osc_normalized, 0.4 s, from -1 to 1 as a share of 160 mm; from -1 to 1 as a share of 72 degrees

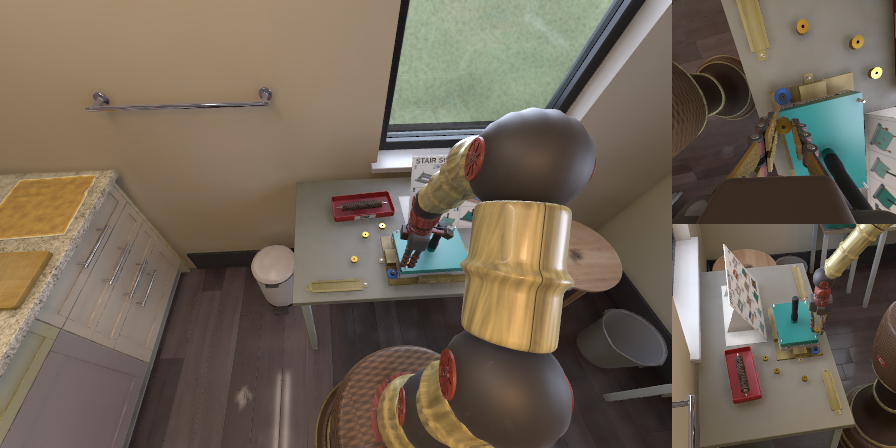R 437 -183 140, 0 0 -100, 92 -40 0, 23. Base. Camera 48 169 951, 58 -16 -80, -27 -96 0

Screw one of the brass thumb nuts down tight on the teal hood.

[-0.006, -0.008, -0.028, 0.000, 0.000, 0.000, 0.80, 0.000, 0.000, 0.000]
